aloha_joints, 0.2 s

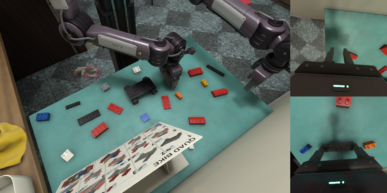R joints 4 4 -43 85 -53 -82 12, 314 29 21, 0 0 -100, 99 -11 0, 95. L joints 21 1 2 70 7 -92 -8, 561 250 88, 0 0 -100, 0 -100 0, 31. Torso joints 821. Base. Camera 627 -283 644, -41 24 -88, 54 84 -2
[0.373, 0.013, 0.028, 1.226, 0.117, -1.597, -0.148, 0.28, 0.078, 0.074, -0.751, 1.484, -0.929, -1.438, 0.214, 0.86, 0.821, 0.000, 0.000, 0.000]

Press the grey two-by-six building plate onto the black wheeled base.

[0.371, 0.013, 0.028, 1.229, 0.117, -1.598, -0.148, 0.28, -0.033, 0.038, -0.590, 1.611, -1.051, -1.556, 0.166, 0.76, 0.821, 0.000, 0.000, 0.000]
